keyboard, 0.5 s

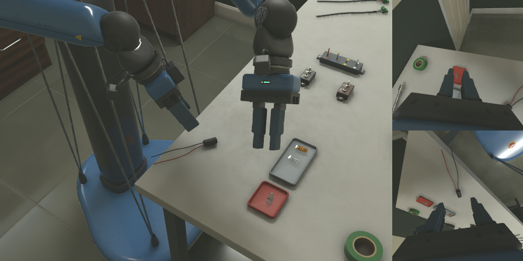R -41 617 619, 49 87 -8, -27 24 93, 60. L 110 579 505, -9 71 -70, -86 30 41, 21. Camera 708, -2 73 68, 100 3 0

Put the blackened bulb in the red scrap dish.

esc
